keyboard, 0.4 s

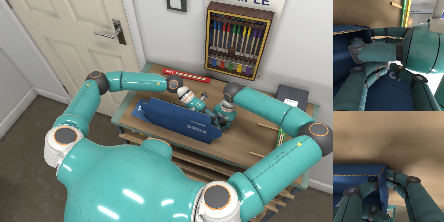R 130 971 551, -15 99 -1, 91 13 -40, 0, tips 0 -18 144, 12 0 144, -12 -1 144. L 107 905 509, 64 51 -58, 47 -85 -23, 5, tips 0 11 145, 12 -10 146, -12 -10 146. Base. Camera 1855, -8 83 55, 100 9 0

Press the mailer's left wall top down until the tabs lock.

R> x1 L> a4 f14 w2
